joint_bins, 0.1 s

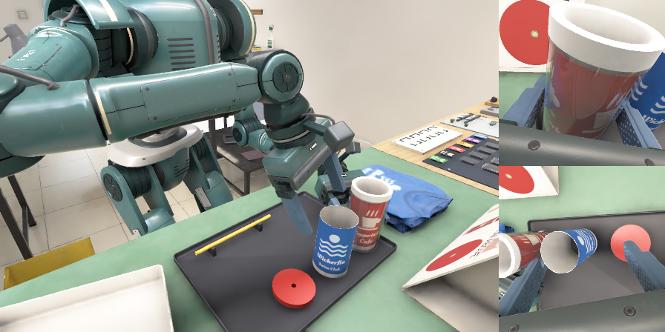R joints 76 52 -77 111 -110 74 72, 503 -176 170, 36 19 -91, -17 -95 -26, 92. L joints 11 -3 -20 88 -139 33 -41, 558 -32 62, 72 -64 -27, -67 -75 0, 72. Torso joints 411. Base. Camera 599 -548 435, -46 75 -47, 85 53 0

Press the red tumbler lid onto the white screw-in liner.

119 139 124 133 116 108 101 221 128 128 128 128 128 128 128 159 128 128 128 128
